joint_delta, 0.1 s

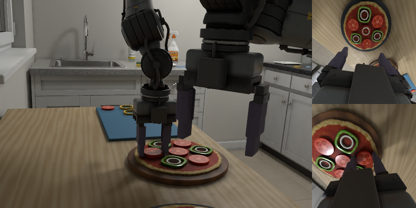R joints 61 10 -111 84 -62 -26 74, 339 -18 900, 0 0 -100, 100 -1 0, 49. L joints -13 16 -11 123 38 -111 18, 333 279 1034, 0 0 -100, 64 -77 0, 94. Torso joints 725. Base. Camera 543 667 1180, -28 -93 -23, -96 28 4

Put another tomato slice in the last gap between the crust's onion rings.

R498503499501507497495503 B500500500
